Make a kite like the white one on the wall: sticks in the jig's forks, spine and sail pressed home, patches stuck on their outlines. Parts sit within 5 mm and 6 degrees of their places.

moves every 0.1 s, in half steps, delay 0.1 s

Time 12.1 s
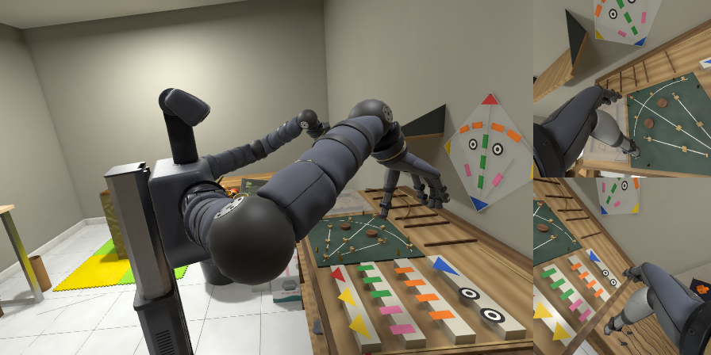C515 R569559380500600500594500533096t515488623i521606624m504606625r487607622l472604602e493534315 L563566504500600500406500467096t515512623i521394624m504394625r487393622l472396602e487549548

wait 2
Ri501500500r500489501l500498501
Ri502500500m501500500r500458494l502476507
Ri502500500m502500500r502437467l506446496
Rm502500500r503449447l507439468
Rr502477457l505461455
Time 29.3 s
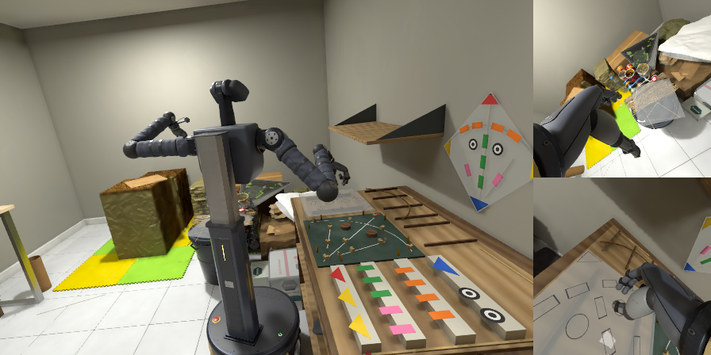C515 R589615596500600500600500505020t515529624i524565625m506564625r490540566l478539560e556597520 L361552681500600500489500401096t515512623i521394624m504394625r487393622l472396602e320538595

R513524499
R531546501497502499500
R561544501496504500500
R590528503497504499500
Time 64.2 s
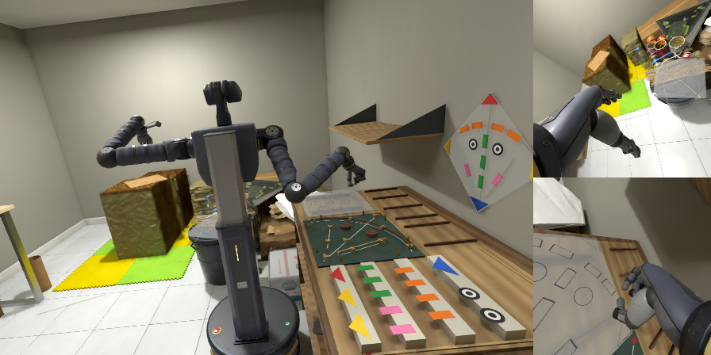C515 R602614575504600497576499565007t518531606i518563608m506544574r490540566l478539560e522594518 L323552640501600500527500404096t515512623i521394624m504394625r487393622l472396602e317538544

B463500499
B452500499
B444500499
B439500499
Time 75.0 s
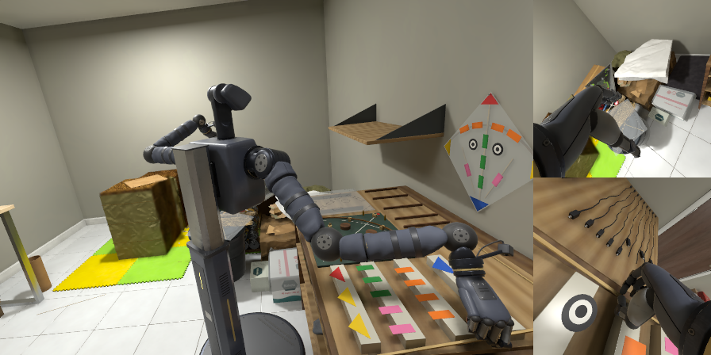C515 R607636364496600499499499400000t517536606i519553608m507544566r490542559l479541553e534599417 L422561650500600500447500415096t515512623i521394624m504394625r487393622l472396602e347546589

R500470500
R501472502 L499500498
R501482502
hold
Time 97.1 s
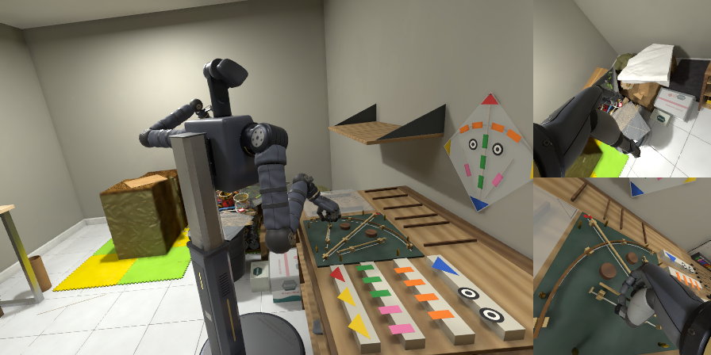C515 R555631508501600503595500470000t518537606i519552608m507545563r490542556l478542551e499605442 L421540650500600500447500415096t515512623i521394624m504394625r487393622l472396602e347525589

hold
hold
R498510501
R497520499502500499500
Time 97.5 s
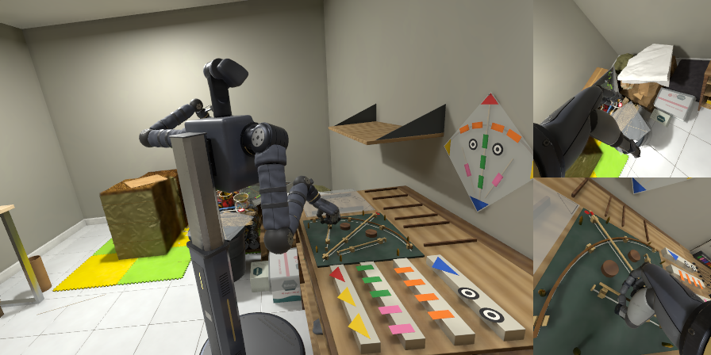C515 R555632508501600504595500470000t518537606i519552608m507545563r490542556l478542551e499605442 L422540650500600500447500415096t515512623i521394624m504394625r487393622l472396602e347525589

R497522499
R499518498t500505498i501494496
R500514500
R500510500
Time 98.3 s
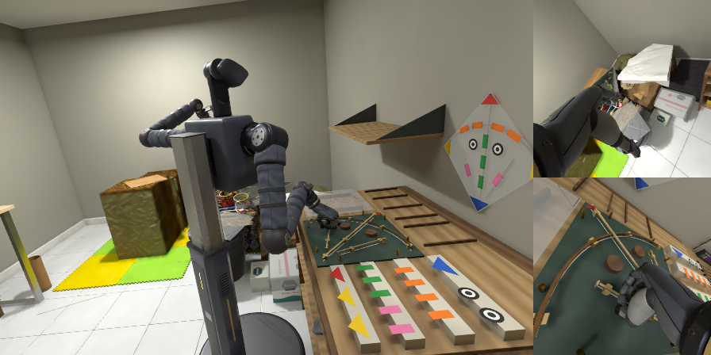C515 R554637508501600505595500470000t517537606i519552607m507545563r490542556l478542551e497604441 L422540650500600500447500415096t515512623i521394624m504394625r487393622l472396602e347525589

Rt501503498i501497498
Rt500500499i500500501
Rt500498500i500502500
Rt500497500i500503500
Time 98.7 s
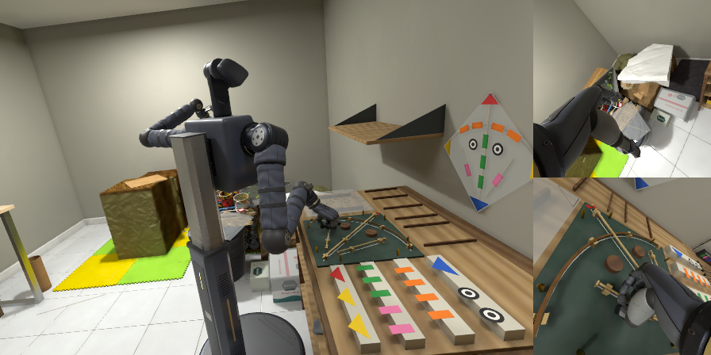C515 R554637508501600505595500470000t518537606i519552607m507545563r490542556l478542551e497604441 L422540650500600500447500415096t515512623i521394624m504394625r487393622l472396602e347525589

Rt500494501i499508500m500500502r500499501l500499501
Rt500495500i499509500m500499506r500497503l501498504
Rr500498506l500499503
Ri499504500m499500506l501498505
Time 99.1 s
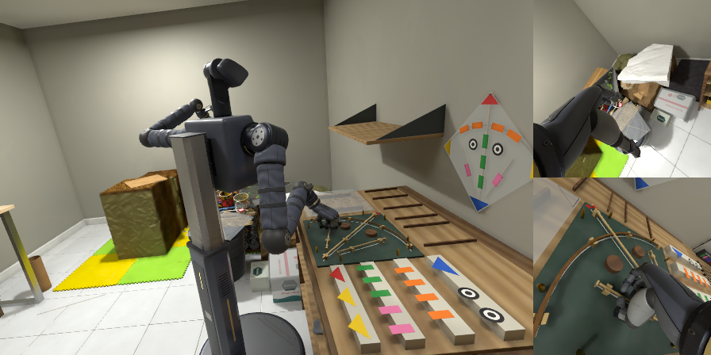C515 R554637508501600505595500470005t517532607i519559608m507544565r490541557l478541552e497604441 L422540650500600500447500415096t515512623i521394624m504394625r487393622l472396602e347525589

Rm499500506r500500503l500500503
Rr500500502l500500503
Rm500500502r500500502l500500502
Rm500500501r500500502
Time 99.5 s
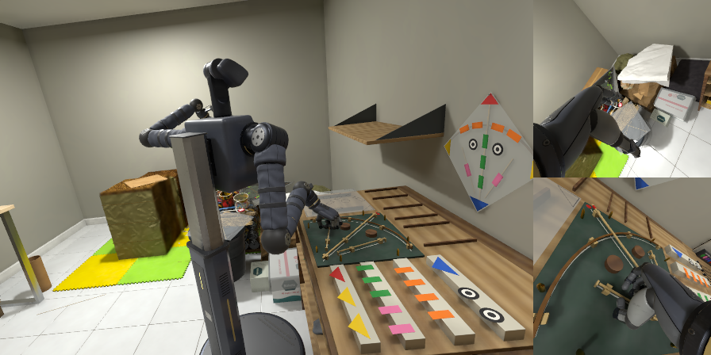C515 R554637508501600505595500470008t517531606i518564608m506544573r490540563l478540558e497604441 L422540650500600500447500415096t515512623i521394624m504394625r487393622l472396602e347525589

Rr500500502
Rm500500501r500500502l500500501
R500494500
R500482500
R501466502l501499501
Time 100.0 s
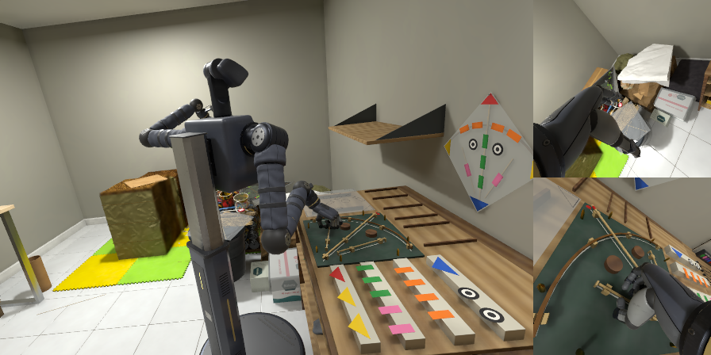C515 R554636508501600504595500470008t517531606i518564608m506543574r490540566l478540559e497604441 L422540650500600500447500415096t515512623i521394624m504394625r487393622l472396602e347525589

R503448505e520506514
R517444520
R539454547e540526576
R549468559e542528591
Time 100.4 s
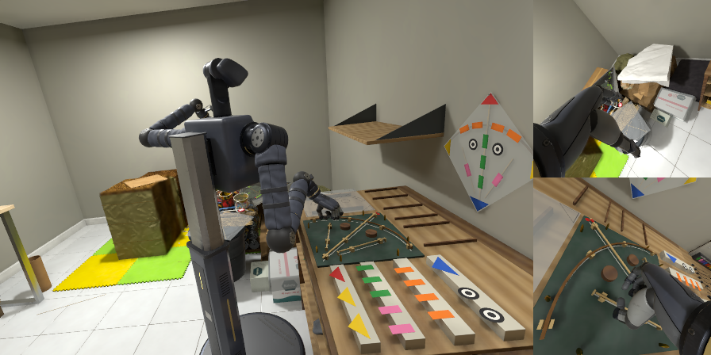C515 R557626511501600505595500470008t517531606i518564608m506543574r490540566l479539560e501606445 L421540649500600500447500415096t515512623i521394624m504394625r487393622l472396602e347525589

R542480556
R527490538
R511496514
hold
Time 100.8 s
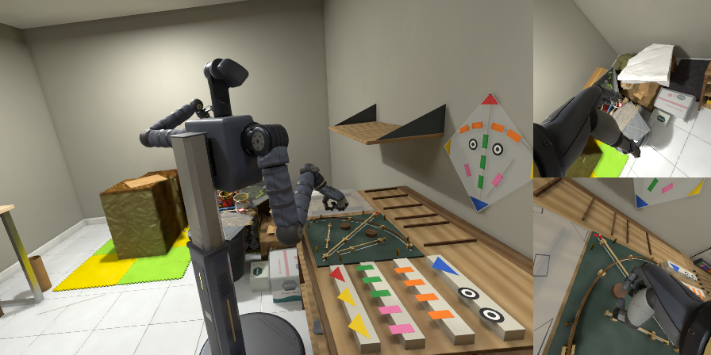C515 R565622521501600504595500470008t517531606i518564608m506543574r490540566l479539560e509610460 L422540650500600500447500415096t515512623i521394624m504394625r487393622l472396602e347525589

hold
hold
hold
L500500500
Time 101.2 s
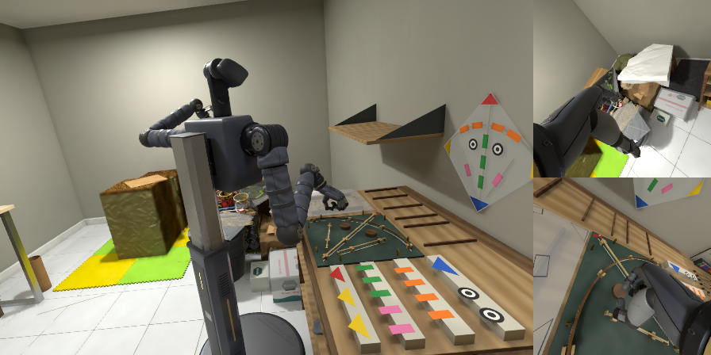C515 R564622521501600504595500470008t517531606i518564608m506543574r490540566l479539560e509610461 L422540650500600500447500415096t515512623i521394624m504394625r487393622l472396602e347525589

R500502500
hold
hold
hold
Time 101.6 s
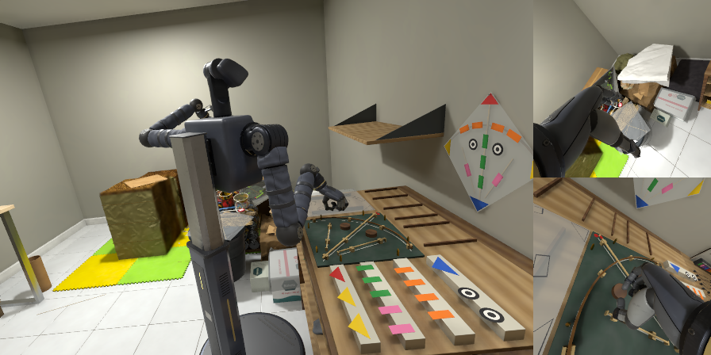C515 R564623521501600504595500470008t517531606i518564608m506543574r490540566l479539560e509610461 L422540650500600500447500415096t515512623i521394624m504394625r487393622l472396602e347525589

hold
Rt500497504i500503505m500500504
Rt500486514i500517515m499501519
Rt501471518i502531517m498529544
Rt500466513i504534510m500555545
Rt499472503i506524501m501554528
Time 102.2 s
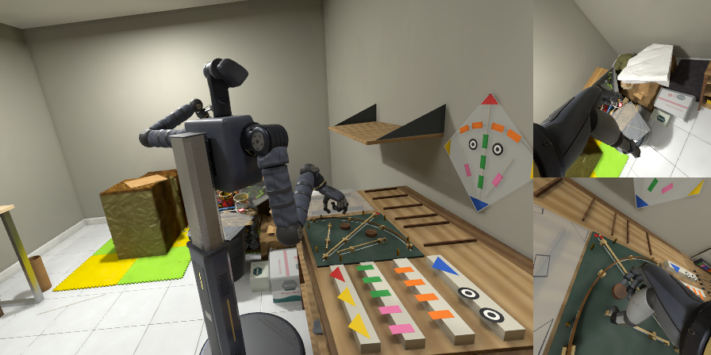C515 R564623521501600505595500470047t518510623i518589625m505555609r490540566l479539560e509610461 L421540650500600500447500415096t515512623i521394624m504394625r487393622l472396602e347525589

Rt497485498m502537507
Rt498493498m501516500
hold
Rm500503500
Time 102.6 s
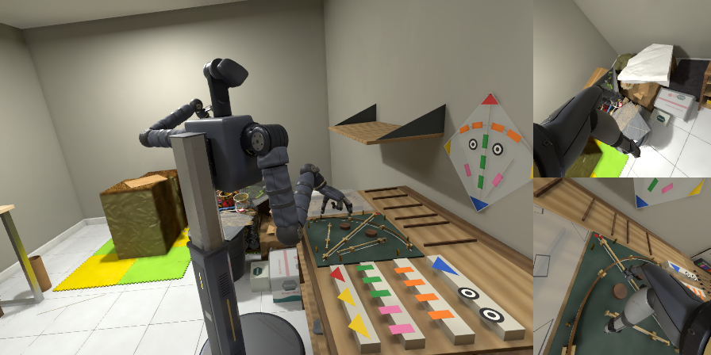C515 R564622521501600505595500470096t515488623i523605624m506606625r490540566l479539560e509610461 L421540650500600500447500415096t515512623i521394624m504394625r487393622l472396602e347525589

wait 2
Lr500502500
Li501500500m501500500r500520501l501508504
Li502500500r501552487l503537506
Li502500500m502500500r502562457l507561486
Lr502542447l506553460
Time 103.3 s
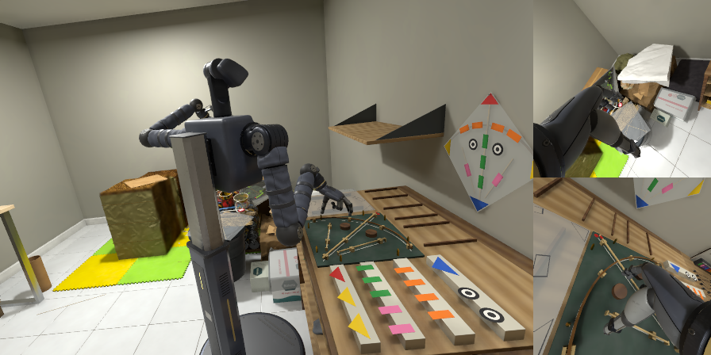C515 R564622521501600505595500470096t515488623i523605624m506606625r490540566l479539560e509610461 L422540650500600500447500415096t515512623i522395624m505394625r488418621l473409608e347525589

Lr502514461l505527456
Lr501501487l501504474
Lr500500498l500500491
Lr500500498
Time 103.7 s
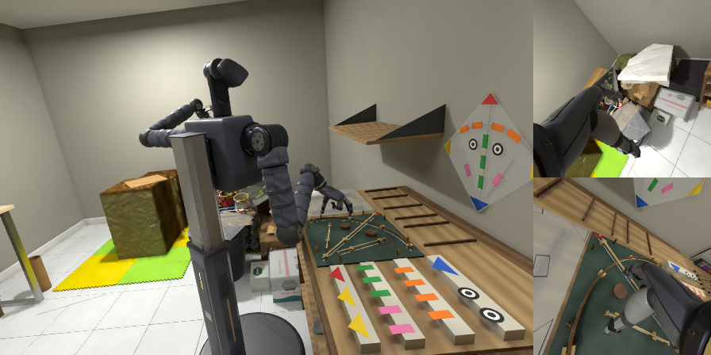C515 R564622521501600505595500470096t515488623i523605624m506606625r490540566l479539560e509610461 L422540650500600500447500415096t515512623i523394624m506394625r490460569l479461564e347525589

Lr500499497l500500498
Lr500500498l500500498 B500500499
Lr500500499 B500500492
Lr500500499l500500498 B500500480
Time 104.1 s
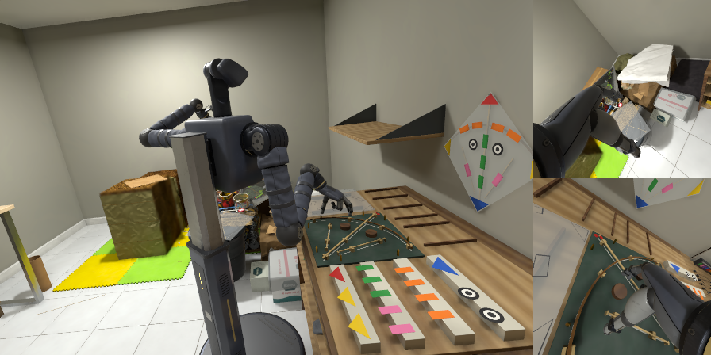C515 R564622521501600504595500470096t515488623i523605624m506606625r490540566l479539560e509610461 L422540650500600500447500415096t515512623i523394624m506394625r490460567l479461562e347525589

B500500465
L504500500 B500500452
R503500498 B500500442
L504500500 B500500434
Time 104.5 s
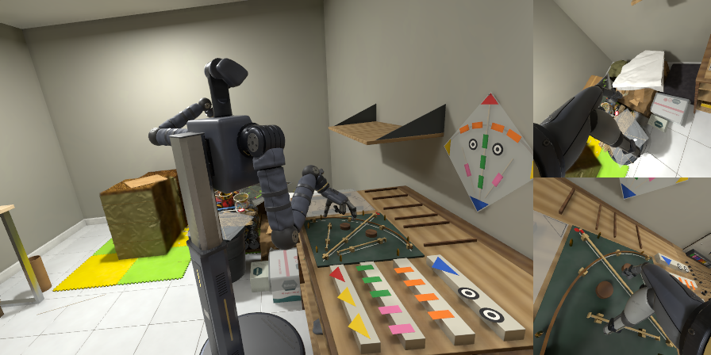C515 R566622508502600504591500459096t515488623i523605624m506606625r490540566l479539560e505610455 L438540652501600500438500421096t515512623i523394624m506394625r490460566l478461560e356525598

R501500497 B500500428
B500500424
B500500425
B500500428
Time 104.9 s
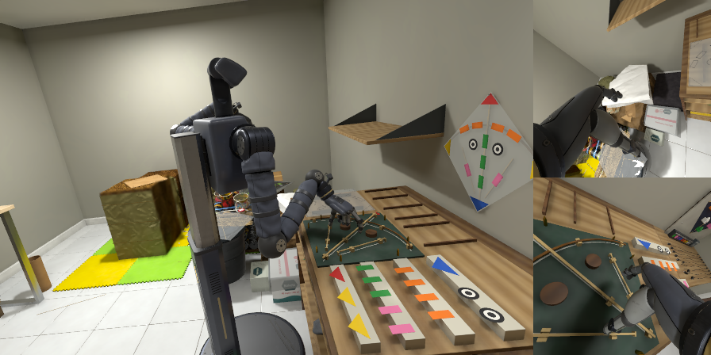C515 R564622482503600504580500441096t515488623i523605624m506606625r490540566l479539560e493610445 L471540651500600500423500437096t515512623i523394624m506394625r490460566l478461560e377525616

B500500434
B500500442
B500500453
R498500501 B500500465
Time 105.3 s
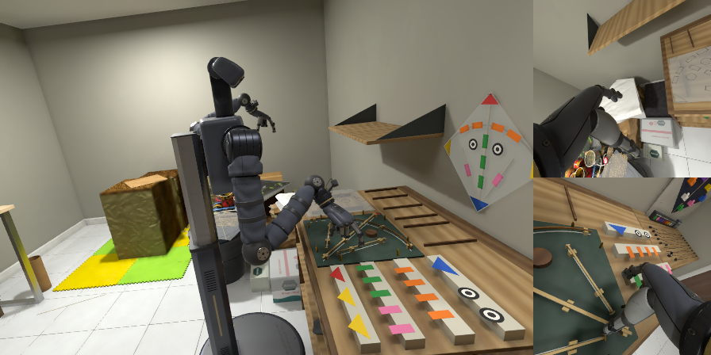C515 R557623459503600503567500426096t515488623i523605624m506606625r490540566l479539560e479610436 L500540643500600500411500453096t515512623i523394624m506394625r490460566l478461560e405525629

R499500503 B500500479
L497500502
hold
hold
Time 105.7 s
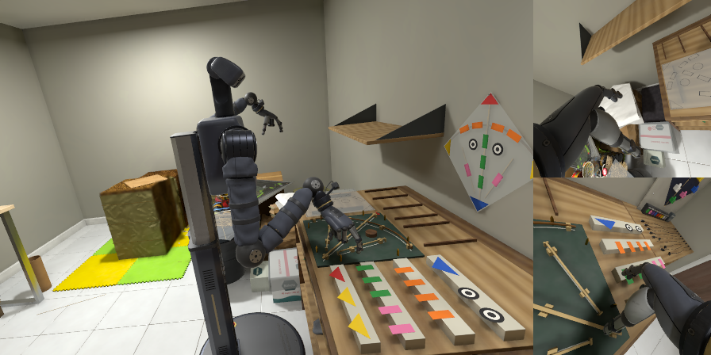C515 R555623456503600503564500423096t515488623i523605624m506606625r490540566l479539560e476610435 L505540641500600500410500457096t515512623i523394624m506394625r490460566l478461560e410525631

hold
L499498498
hold
hold
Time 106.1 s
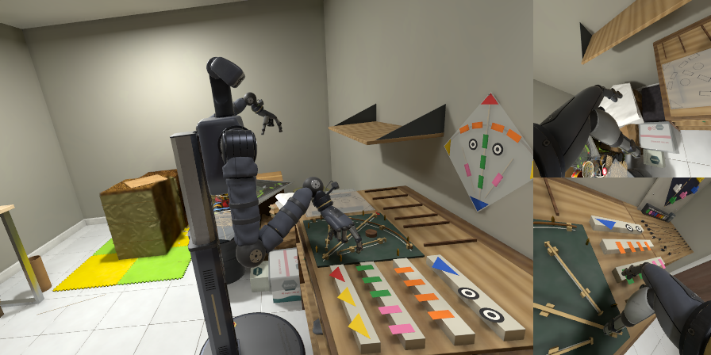C515 R555623456503600503564500423096t515488623i523605624m506606625r490540566l479539560e476610435 L504540641500600500410500457096t515512623i523394624m506394625r490460566l478461560e409525631

L500500500
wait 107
L506504499500502500500
L521510497501504502500
L538520494503508501500
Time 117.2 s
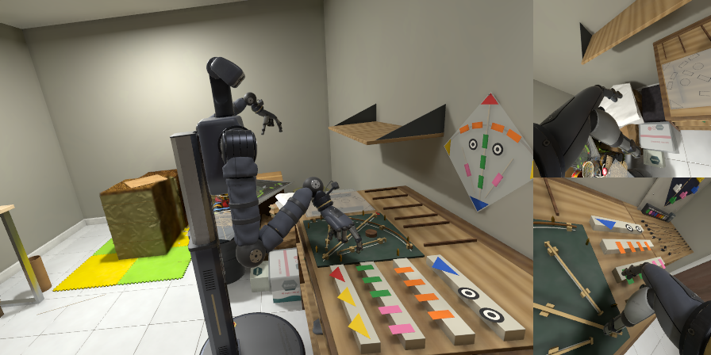C515 R555623456503600503564500423096t515488623i523605624m506606625r490540566l479539560e476610435 L505540641500600500410500457096t515512623i523394624m506394625r490460566l478461560e410525631

L557532490504512502500
L570544482504516502500
L582554473505520501500e566506533
L592564462505524501500e579512535
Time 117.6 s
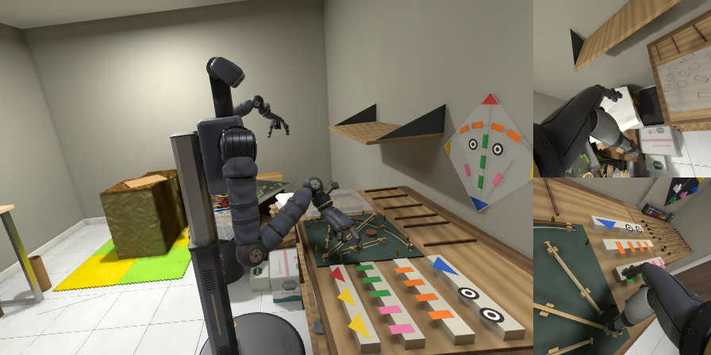C515 R555622456503600503564500423096t515488623i523605624m506606625r490540566l479539560e476610435 L516546639499600502406499465096t515512623i523394624m506394625r490460566l478461560e418524636

L599576447506528503500
L603588430506532503500
L601596411505536501500
L593602394504540500500
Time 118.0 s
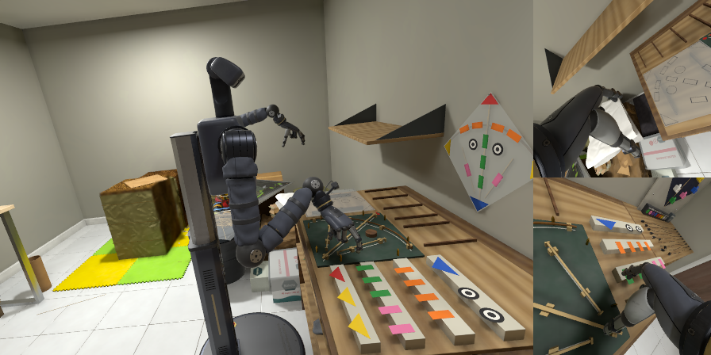C515 R555622456503600503564500423096t515488623i523605624m506606625r490540566l479539560e476610435 L536562628497600507401498485096t515512623i523394624m506394625r490460566l478461560e437527643

L580608376503544498500e614530509
L567610361501546497500e613534499
L550606348498548497500e610540489
L531604340496548498500e604544483
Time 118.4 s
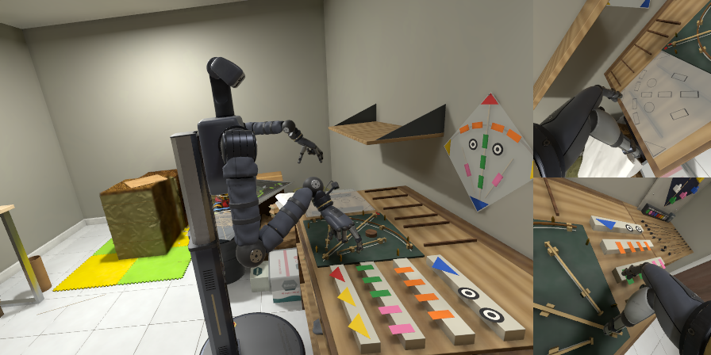C515 R555623456503600503564500423096t515488623i523605624m506606625r490540566l479539560e476610435 L554585603499600509401498516096t515512623i523394624m506394625r490460566l478461560e462533645

L511596338494548497500e599542474
L496586343491546496500e588544469
L479574350491544496500e578546463
L468564363491540496500e567542463
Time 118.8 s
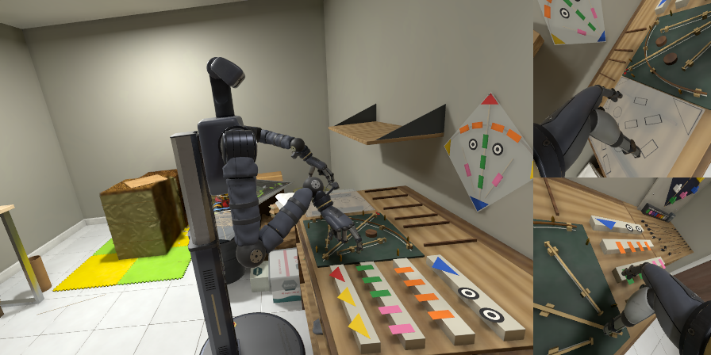C515 R556623456503600503564500423096t515488623i523605624m506606625r490540566l479539560e476610435 L558605569503600505413501549096t515512623i523394624m506394625r490460566l478461560e483543639

L463552378489536497500e555540463
L463540399490530499500e545532466
L467530420492524498500e535524473
L474520444495518499500
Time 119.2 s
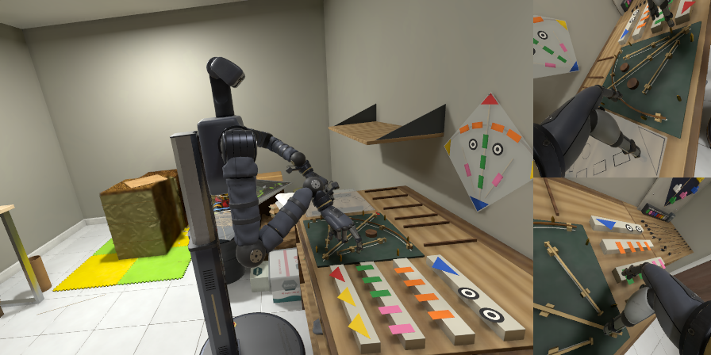C515 R555623456503600503564500423096t515488623i523605624m506606625r490540566l479539560e476610435 L550617543505600497429506570096t515512623i523394624m506394625r490460566l478461560e496551631

L482512466496512500500
L492504486
hold
hold
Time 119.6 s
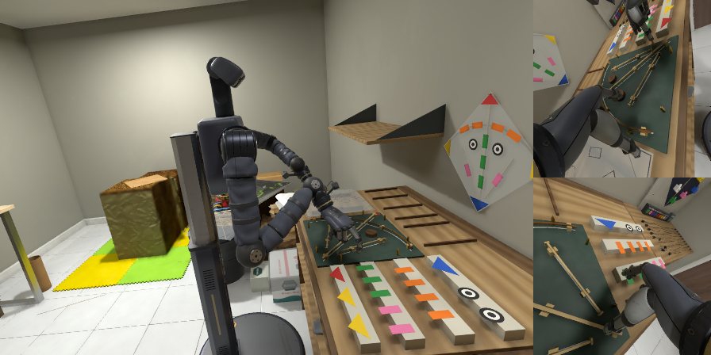C515 R555623456503600503564500423096t515488623i523605624m506606625r490540566l479539560e476610435 L546620534505600494436508576096t515512623i523394624m506394625r490460566l478461560e500554628

hold
hold
hold
L500500500
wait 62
R517500525500482500500t500506501i500496501m500498500 L500502500t500498501i501504501m500502500
R534500550497464499500t500516501i500485501m500489500 Lt500490501i501514501m500511500
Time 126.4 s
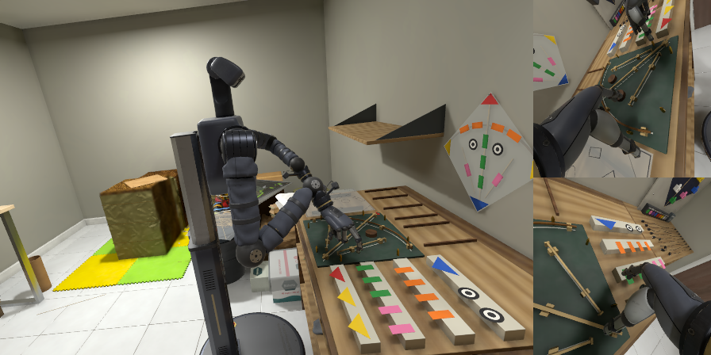C515 R556623456503600503565500424096t515488623i523605624m506606625r490540566l479539560e476610435 L546620534505600493436508576096t515512623i523395624m506394625r490460566l478461560e499554628

R544502562496454498500t500516501i500485501m500488500 L500504500t500489501i500514501m500512500
R546502566499452498500t499513500i500488500m500488500 L500504500t500486501i500511500m500512500
R546500566499452498500t499513500i500488500m500488500 L500504500t500488500i500511500m500512500
R545500564499452498500t500515500i500488500m500488500 Lt500488500i500511500m500512500
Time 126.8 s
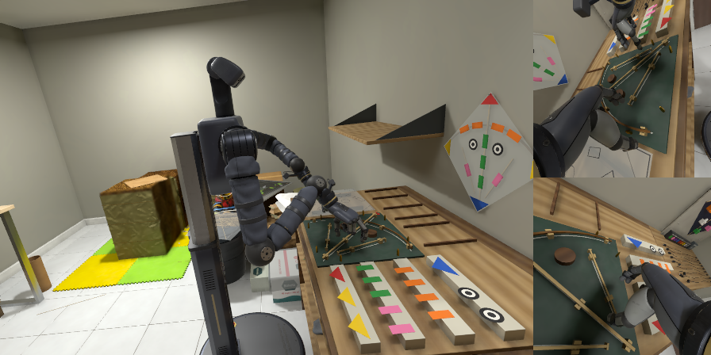C515 R565623470503600502586499450070t515506624i523589625m506593625r490540566l479539560e484610435 L546621534505600493436508576074t515498625i524410626m506408625r490460566l478461560e499554628

R546502563498452497500t500515500i500488500m500488500e550490494 L500504500t500488500i500511500m500512500
R546502566498452497500t500511500i500488500m500488500 Lt500489500i500512500m500512500
R546500566499452498500t500509500i500488500m500488500 L500504500t500490500i500512500m500512500
R546500566501450497500t500508500i500488500m500488500 Lt500491500i500513500m500512500
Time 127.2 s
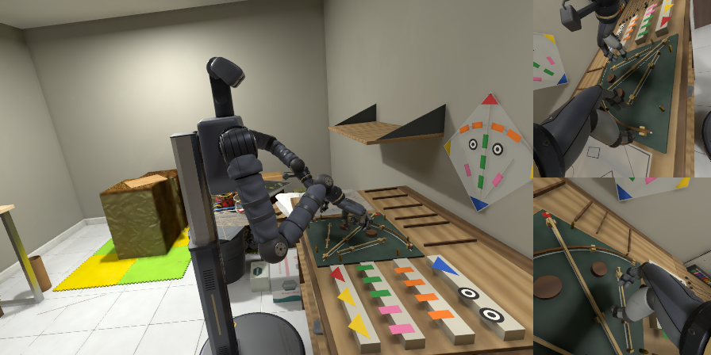C515 R575623483504600501598496483037t515522624i523573625m506577625r490540566l479539560e494608435 L547622534505600494436508576045t515484625i524426626m506423625r490460566l478461560e499555628

R546500563501450497500t500509500i500495500m500488500 L500504500t500491500m500512500
R545502564501452497500t500503500i500495500m500495500 Lt500490500i500506500m500505500
R545500564500452496500t500503500i500497500m500494500 L499504498t500490500i500504500m500505500
R546500566500452496500t501503499i500497499m500498499 L500504500t500496499i499505499m500503499
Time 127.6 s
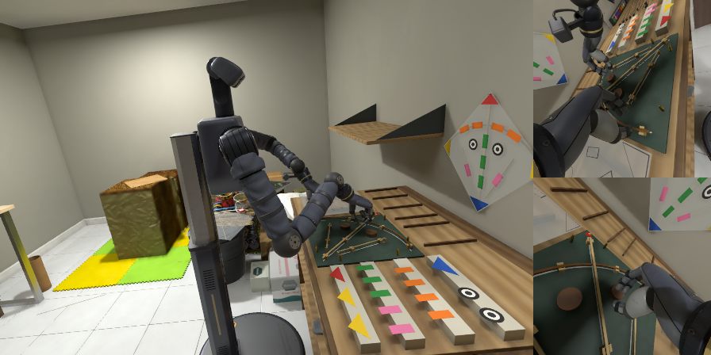C515 R585624497505600502598495518019t515530624i523564626m506565626r490540566l479539560e505605436 L547622534505600494436508576022t515473625i524437626m506435625r490460566l478461560e499555628

R547500565501452497500t501514496i499493498m500493497r500501498l500500498 L500504500t501485495i499510497m500511497r500500498l501499498
R546502566502450496500t500503499i500498499m500498499r500501500l500500499 L500506500t500496499i500502499m500502499r499500500l500500499
R545502564502452496500t501508498i500495499m500495499r500500498l500500498 L500512500t501489497i500504499m500504499r500500498l500499498
R543506561502456496500t499494502i501503501m500501502r500500501l500500501 L498518501t499505502i500496501m500498501r500500501l500500501
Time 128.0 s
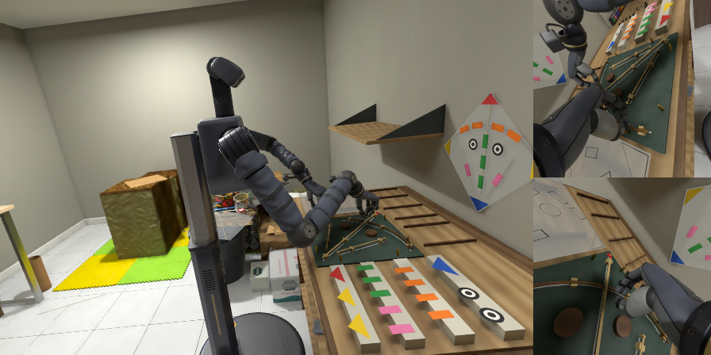C515 R594624511506600503585493552006t515538622i523559624m506560624r490541565l479539559e517600439 L547624534505600493436508576005t516462622i523443624m506441624r490460565l479461559e499556628

R531518545502466499500t500501500i500500501m500499500l500500501 L498524501t499506502i500496501m500497501
R518530527502480499500t499494502i500504501m500503501 L500524500
R507522512502490499500t500496501 L500514500m500498501
L499504498
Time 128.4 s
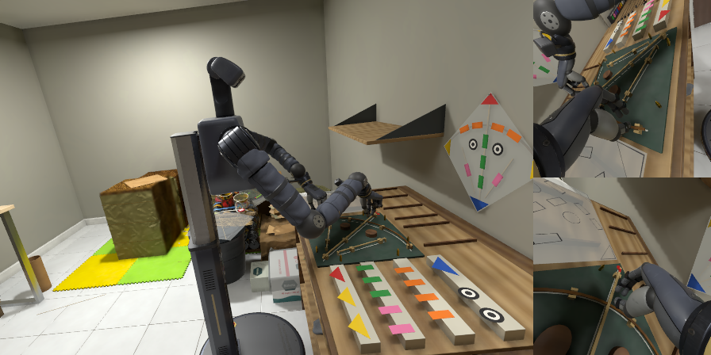C515 R600629519506600505573492568010t515535624i523560625m506560625r490540566l479539559e525595443 L546628534505600493436508576013t515467624i523440625m506439625r490460566l479461560e499558627

hold
hold
R497502502 L501508502
R492504502 L501518502
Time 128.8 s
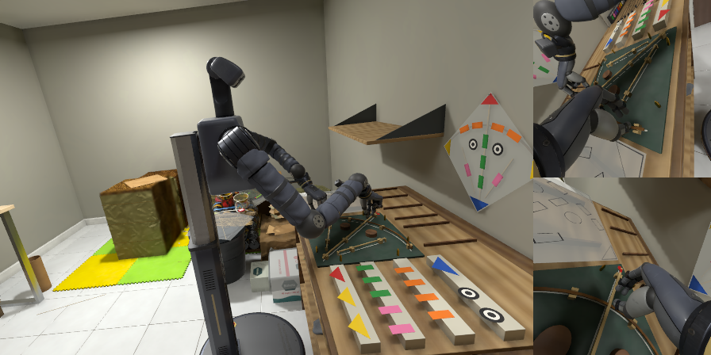C515 R600629519506600506572492569014t515533624i523562625m506562625r490540566l479539559e526595443 L546629534505600493436508576014t515468624i523439625m506438625r490460566l479461560e499559627

R490506503 L500520500
R494506501 L499516498
R497508502 L500510500
R498514501
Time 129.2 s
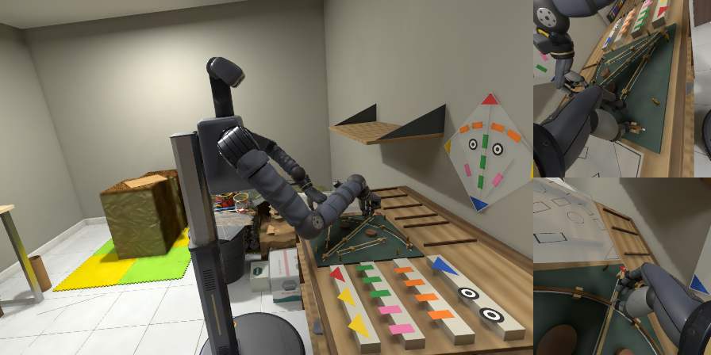C515 R599630520506600506572492569014t515533624i523562625m506562625r490541566l479539559e524596443 L546631534505600493436509576014t514468624i523439625m506438625r490460566l479461560e498560626

R502516499
R502514499 Lt501500500
R502516499
R502522499
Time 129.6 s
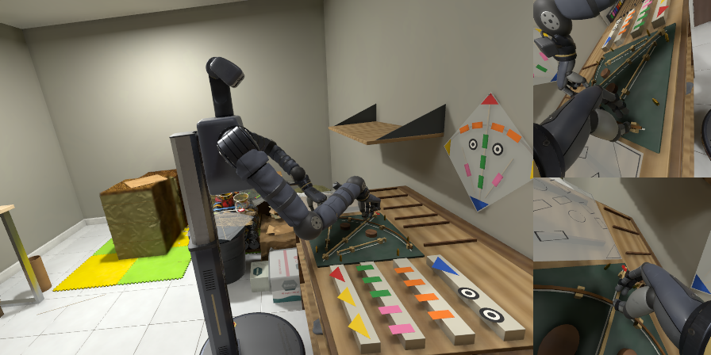C515 R598631520507600506572491569014t515532624i523562625m506562625r490540566l479539559e524596444 L546632534505600494436508576014t514467624i523439625m506438625r490460566l479461560e499560626

R502528499 Lt502500501
R503532498
Rt500500501 Lt503501501
R502532496
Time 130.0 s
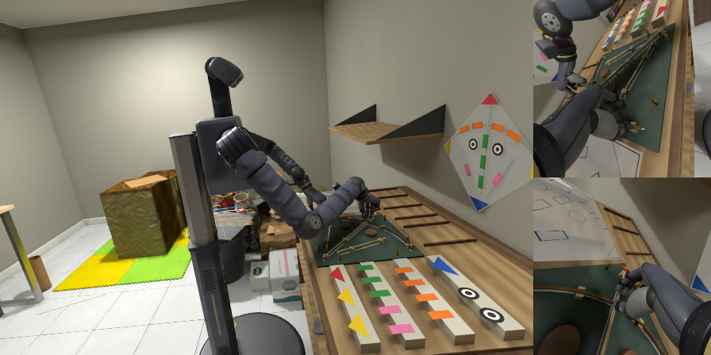C515 R598632520507600506572491569014t515533624i523562625m506562625r490540566l479539559e524596444 L546631534506600494436509576013t514467624i523439625m506438625r490460566l479461560e499560626

hold
Lt504502501
R502530496t501499501
R503518498
R503504498 L503508501
R503490498t501498501 L503500501t504502500
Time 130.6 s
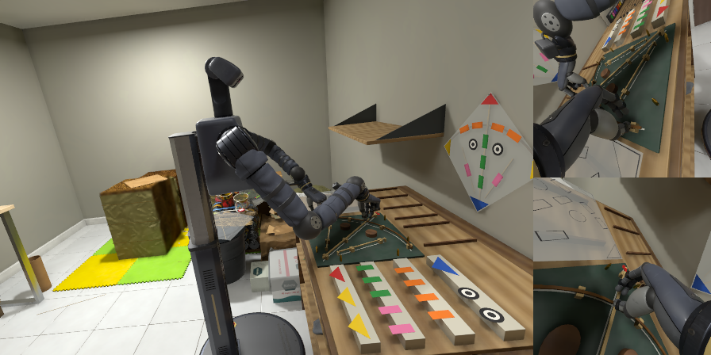C515 R598632520506600506572492569013t515533624i523562625m506562625r490540566l479539559e524596444 L546631534506600494436509576013t514467625i523439625m506438625r490460566l479461560e499560626

R503480498 L500492500t504502500
R501480497 L499484498
Rt500501499 L499480498t499500500
L498488501t497499500
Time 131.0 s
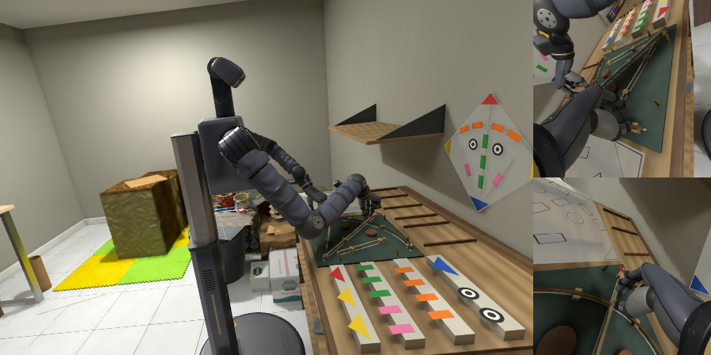C515 R599629520506600506572492569015t515531625i523562625m506562625r490540566l479539559e525596443 L547630534505600494436508576015t518469625i523439625m506438625r490460566l479461560e499560626

R501500502 L500496500
hold
hold
Re505496492
